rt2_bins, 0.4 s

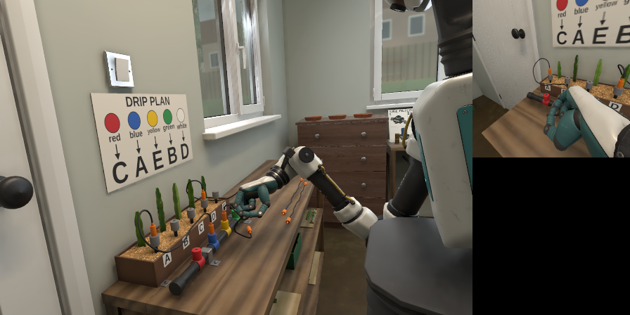R 488 -77 113, -10 68 -73, 93 32 17, 0, tips 20 40 105, 19 50 107, 7 45 63, -10 43 56, -22 42 51. Base. Camera 164 540 409, 48 -86 -18, -88 -47 -8

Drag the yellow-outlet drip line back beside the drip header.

0 128 130 120 128 128 128 255 125 105 142 123 153 144 128 127 133 128 126 133 128 126 133 128 128 128
